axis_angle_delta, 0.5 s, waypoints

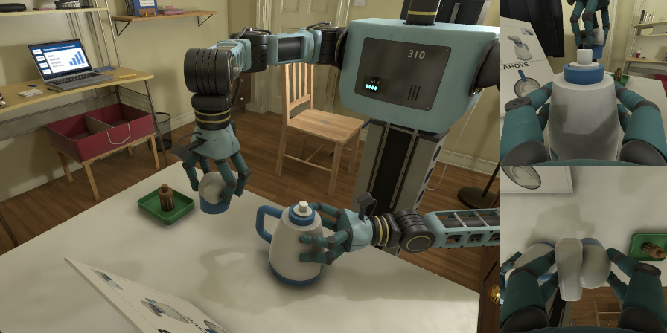R 596 -109 189, 0 0 -100, 16 -99 0, 59, tips 18 -36 131, 19 39 131, -19 38 131, -19 -37 131. L 492 27 101, 71 -71 0, -71 -71 -1, 69, tips 18 42 131, 19 -43 131, -19 -56 131, -19 56 131. Base. Camera 882 264 522, -61 -60 -52, -71 71 1

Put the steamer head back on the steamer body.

right position: 0.0 0.1 0.7; rotation: -0.14 0.99 -0.01 0.2; gripper: 4.4; thumb: 0.0 2.5 -0.6; index: 0.0 -3.9 -1.2; middle: 0.0 -3.9 -1.2; ring: 0.0 3.9 -1.2
left position: 0.2 0.0 0.0; rotation: -0.11 0.40 0.91 0.1; gripper: 5.4; thumb: 0.1 -2.7 -0.4; index: -0.2 4.1 -0.9; middle: -0.3 3.9 -0.1; ring: -0.2 -3.6 -0.1
base: 0.0 0.0 0.0
